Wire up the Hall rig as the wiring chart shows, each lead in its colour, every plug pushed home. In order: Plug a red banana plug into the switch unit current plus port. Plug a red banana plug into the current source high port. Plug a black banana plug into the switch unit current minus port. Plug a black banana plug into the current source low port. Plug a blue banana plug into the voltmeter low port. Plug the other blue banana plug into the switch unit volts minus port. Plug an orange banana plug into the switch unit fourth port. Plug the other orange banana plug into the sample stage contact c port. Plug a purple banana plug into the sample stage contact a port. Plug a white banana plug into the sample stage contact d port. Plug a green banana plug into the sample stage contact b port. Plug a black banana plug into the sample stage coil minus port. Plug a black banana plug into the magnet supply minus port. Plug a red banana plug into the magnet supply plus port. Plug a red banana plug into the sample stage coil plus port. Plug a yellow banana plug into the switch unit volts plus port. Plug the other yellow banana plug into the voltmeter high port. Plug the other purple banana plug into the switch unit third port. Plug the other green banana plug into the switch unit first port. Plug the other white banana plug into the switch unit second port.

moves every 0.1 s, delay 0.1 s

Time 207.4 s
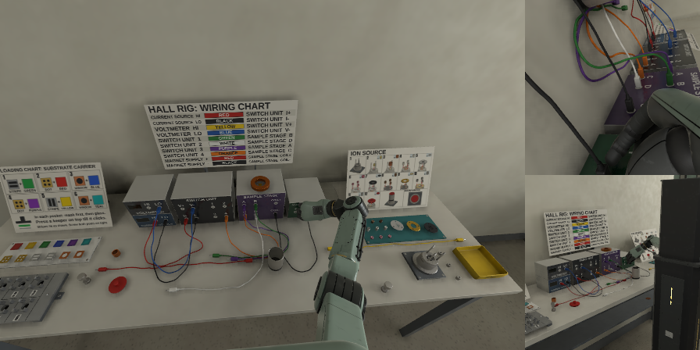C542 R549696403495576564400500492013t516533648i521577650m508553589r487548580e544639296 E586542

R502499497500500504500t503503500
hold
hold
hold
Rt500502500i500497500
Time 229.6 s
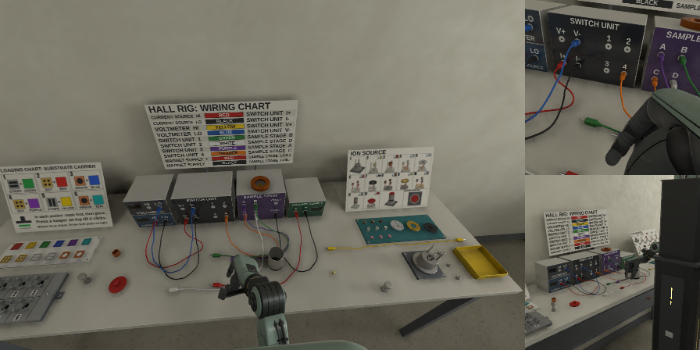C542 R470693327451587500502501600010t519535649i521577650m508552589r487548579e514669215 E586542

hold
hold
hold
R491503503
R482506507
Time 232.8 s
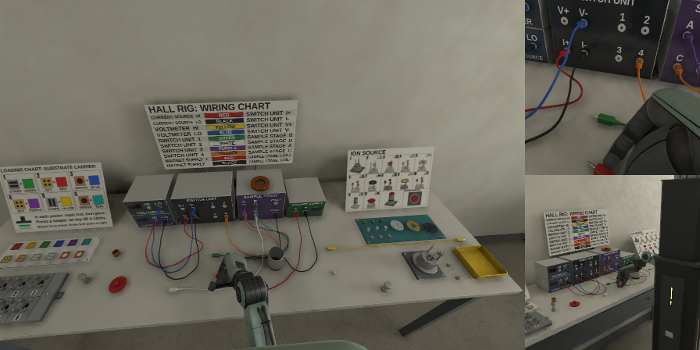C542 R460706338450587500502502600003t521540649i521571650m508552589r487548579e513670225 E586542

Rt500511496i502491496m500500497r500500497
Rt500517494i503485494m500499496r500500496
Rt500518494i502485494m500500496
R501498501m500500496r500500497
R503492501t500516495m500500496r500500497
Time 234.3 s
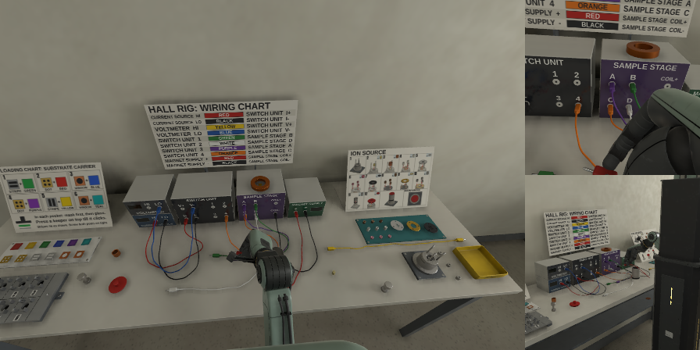C542 R484672345451586513527501596000t520542648i522569649m508554576r487552568e511670234 E586542

R540466513499511500500
R541468513499512499500
R542469513500512499500
R543471513500511499500
R544472513500511499500
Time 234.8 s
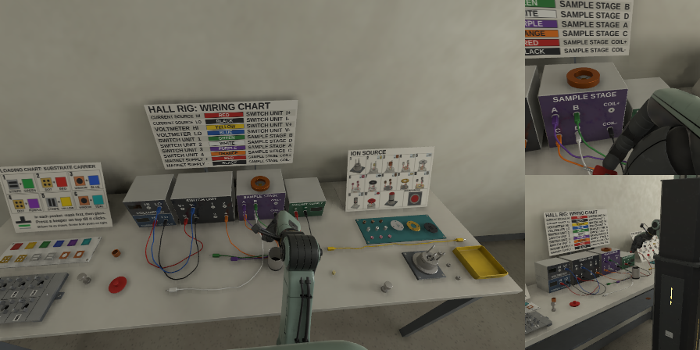C542 R506654352455586523547501588000t520542648i522569649m508554576r487552568e514668251 E586542

R545473514500511500500
R545475514500511500500
R545476514499512499500t502513496i502488496
R545476514499512499500t503515495i503486495
R545477515500512499500t503516495i503485495
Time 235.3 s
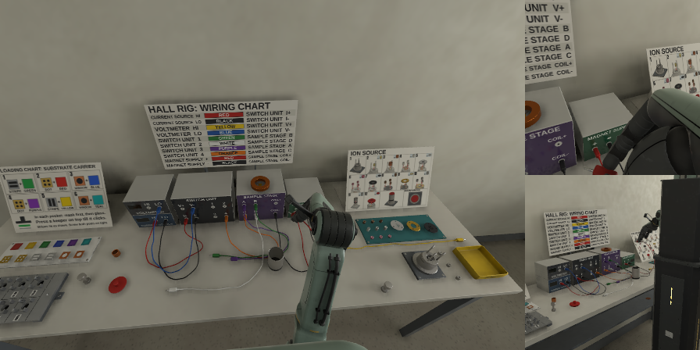C542 R530640359461586531564501577000t520542648i522569650m508554576r487552568e523662268 E586542

R545479515500513499500t503513496i502487495
R546480516500514499500t503514495i502485494
R545482517500515500500t503515495i502484494
R544485518501517500500
R536492519501517499500
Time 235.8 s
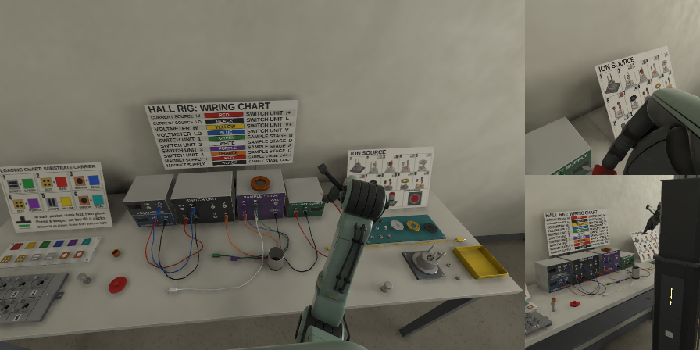C542 R556628368469587540581502559000t521543648i522569650m508554576r487552568e533653283 E586542

R523500518500517499500
R506511516500517499500
R488521514500515499500
R473529512500513499500
R463533509500511499500
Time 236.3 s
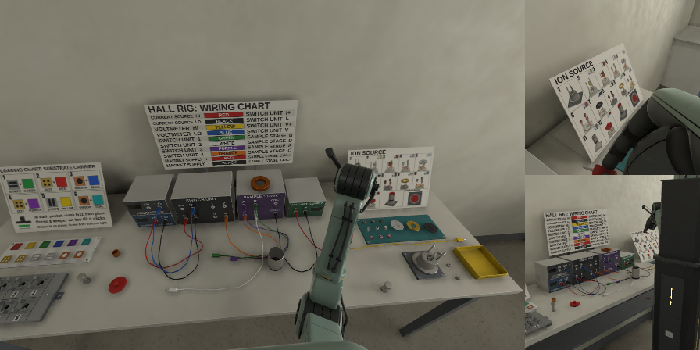C542 R565631378482587547595502531000t521543648i522569650m508554576r487552568e531651288 E586542

R459535506501509499500t503514496i502486495
R458535505501508499500t502512497i501488496r500500499
R458534504500506500500t502513496i502486495
R458534504500505500500t502512496i502488496
R458534504500505500500t502510497i502489497
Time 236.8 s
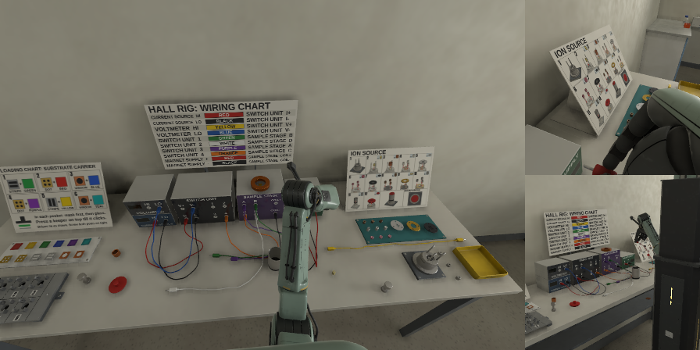C542 R544649382492586550599501515000t521543648i522569650m508554576r487552567e515658280 E586542

R459534504500504500500t502512496i502487495
R460535505499503500500t502510497i502489496
R461536508499503501500t502511496i502487495
R467534513500503501500t502510497i501489496
R477529519500502500500t502508498i501491497
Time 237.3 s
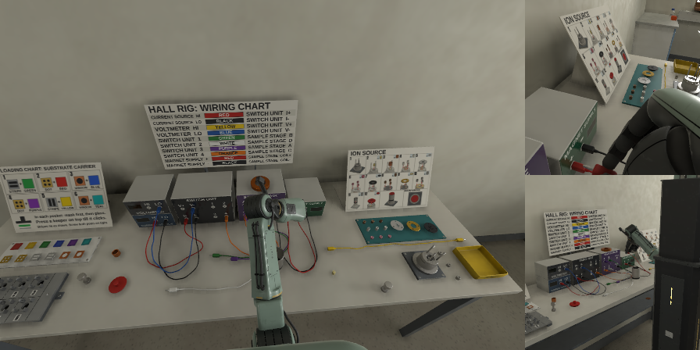C542 R522669385496587550600501507000t522542648i522569650m508554576r487552567e505660275 E586542

R486520520500501500500t502510497i502490497
R494511517t502513496i502488496
R498504511t502514495i502486495
R500500504t502516495i502484494
Rt502513496i502487495
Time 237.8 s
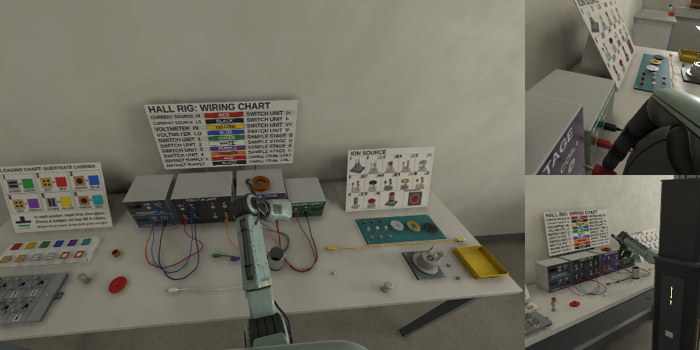C542 R515679394497587550600501504000t522542648i522569650m508554576r487552567e502657280 E586542

Rt501507498i501492497
Rt501505499i501494498
R500500501
R499501502
R498501502
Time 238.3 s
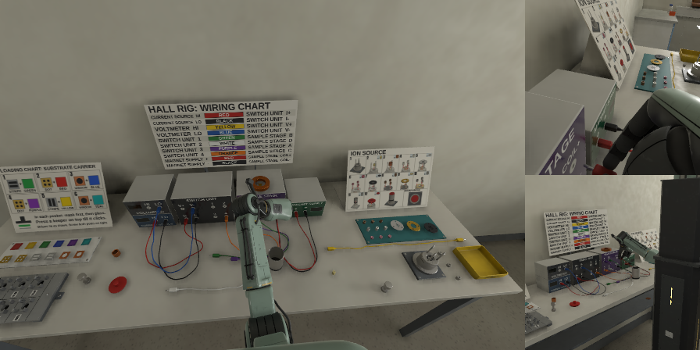C542 R515678394497587550600501505001t522541648i522569650m508554576r487552567e502657280 E586542

R498501502
R498501504
R499500505
R500500506
R500500506
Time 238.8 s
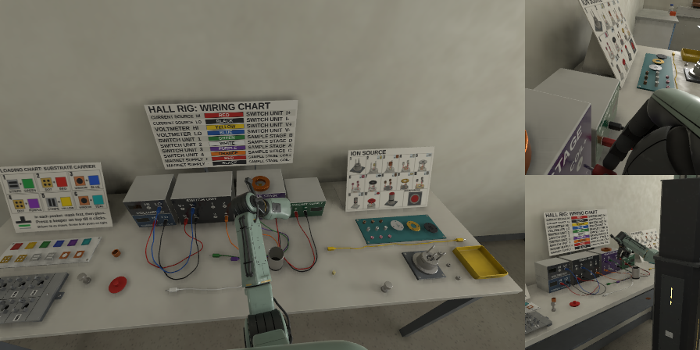C542 R514679396497587550600501505001t522541649i522569650m508554576r487552567e501656282 E586542

R500500505
hold
hold
hold
hold
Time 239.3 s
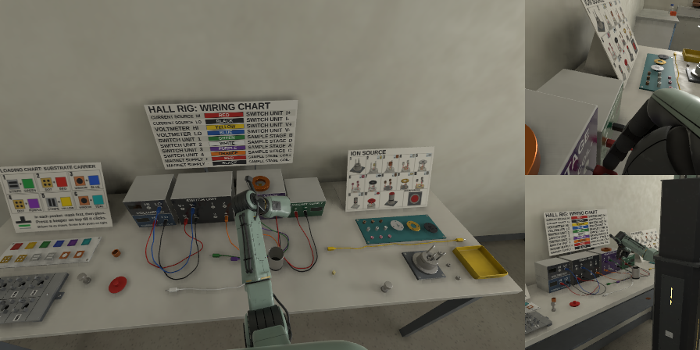C542 R514679398497587550600501505001t522542649i522569650m508554576r487552567e501655283 E586542

hold
hold
hold
Rt500506498
hold
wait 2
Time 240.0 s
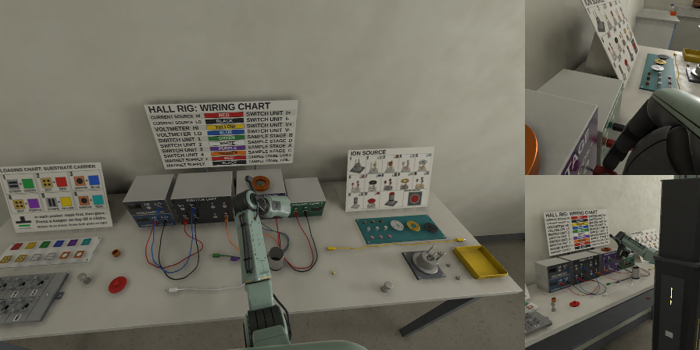C542 R514679398497587550600501505000t522542648i522569649m508554576r487552567e501655283 E586542

hold
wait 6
R502499501498494500500t499508498i501492498r500500501
R504498502496489500500t500514496i502486495m500499501
R503498503497491500500t501516495i503484494
R501500505t501516495i503483494
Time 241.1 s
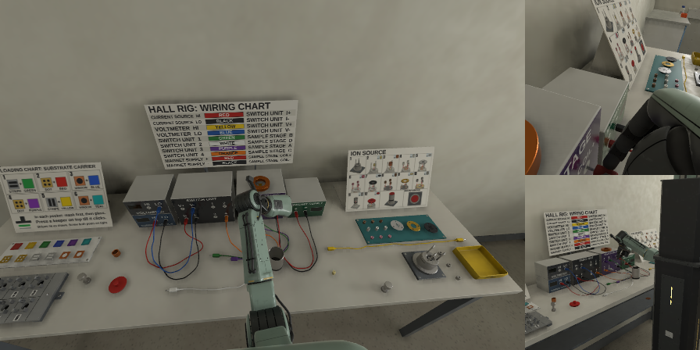C542 R515679398493588547599501513000t521542648i522569650m508554576r487552568e503655283 E586542

R498500506t501517494i503482493m500501499
R497500507t502521492i504478491
R498501506t503525490i505474489
R498501507t504528489i506471487
R497501508t505531486i507468484
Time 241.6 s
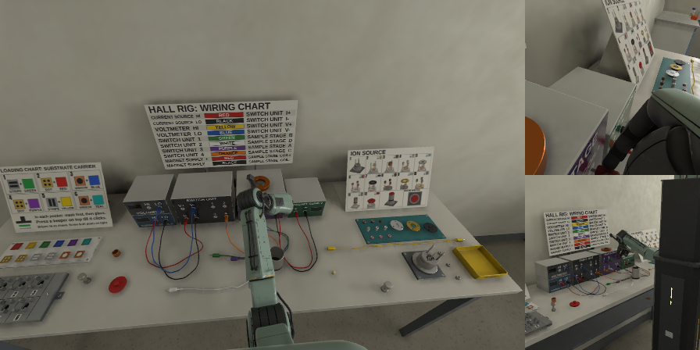C542 R515679401492589545599501516000t520543648i522569650m508554576r487552568e503655285 E586542

R497501508t506535484i507465482
R497501509
R497501510
Rt506535484
hold
